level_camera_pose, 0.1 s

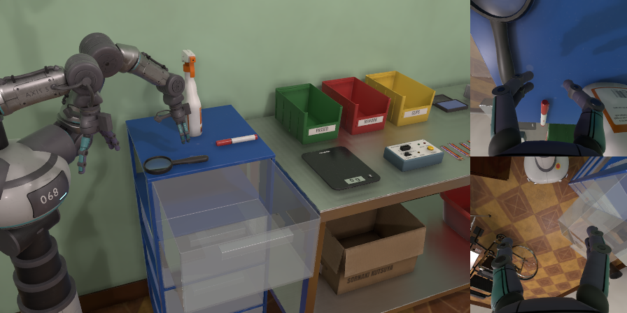R -268 454 754, 0 100 0, 41 0 91, 83, tips 0 -50 96, 8 49 97, -8 49 97. L -152 630 1166, 15 99 5, -35 0 94, 35, tips 0 23 96, 8 -23 97, -8 -23 97. Camera 1564, 0 51 86, 100 0 0
R433614439500600500541500591083t500500500i500500500m500500500 L462658541515599505465500594035t500500500i500500500m500500500

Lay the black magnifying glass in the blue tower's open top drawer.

L462658539515599505465500594035
